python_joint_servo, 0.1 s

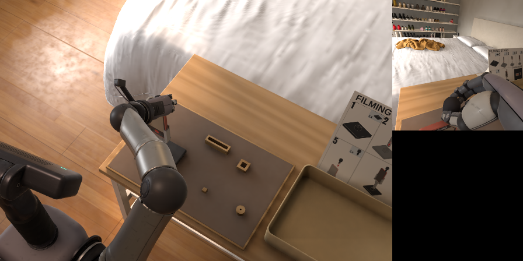R joints 148 14 50 112 80 54 -24, 525 49 348, 44 47 -76, 73 -69 0, 20, tips 12 22 104, 17 54 105, 3 55 105, -11 49 102. Torso joints 755. Base. Camera -84 -505 1513, 43 30 -85, 57 -82 0
arm.servo_j([2.588, 0.240, 0.874, 1.952, 1.401, 0.945, -0.424])
arm.gripper.move(0.020)
arm.move_thumb(0.012, 0.022, 0.104)
arm.move_index(0.017, 0.054, 0.105)
arm.move_middle(0.003, 0.055, 0.105)
arm.move_ring(-0.011, 0.049, 0.102)
torso.move(0.755)
base.move(0.000, 0.000, 0.000)

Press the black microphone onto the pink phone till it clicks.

arm.servo_j([2.588, 0.239, 0.875, 1.951, 1.404, 0.947, -0.427])
arm.gripper.move(0.008)
arm.move_thumb(0.012, 0.026, 0.103)
arm.move_index(0.017, 0.051, 0.104)
arm.move_middle(0.003, 0.053, 0.104)
